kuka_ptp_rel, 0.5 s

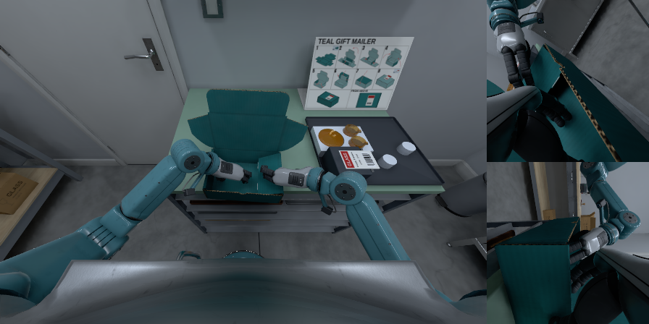R joints -2 24 -14 127 54 -54 -84, 408 -105 67, 70 19 -69, -7 98 19, 45, tips 12 17 124, 21 75 125, 4 78 125. L joints 26 21 -41 111 46 -76 -47, 400 38 19, 26 1 -97, 1 100 1, 66, tips 15 -6 124, 21 -87 125, 4 -87 126. Torso joints 337. Base. Head 0 56. Camera 126 1 541, 56 0 -83, 0 -100 0

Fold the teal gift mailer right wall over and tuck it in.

R: PTP_REL {A1 -0.89, A2 -2.64, A3 -1.05, A4 1.66, A5 -10.74, A6 -2.69, A7 5.41}
R: GRIP(16.7)
R: SET_thumb({thumb_x 0.5, thumb_y 9.8, thumb_z -1.9})
R: SET_index({index_x 0.0, index_y -7.6, index_z -1.0})
R: SET_middle({middle_x -0.1, middle_y -6.5, middle_z -0.9})
L: GRIP(74.2)
L: SET_index({index_x 0.7, index_y -1.2, index_z 0.8})
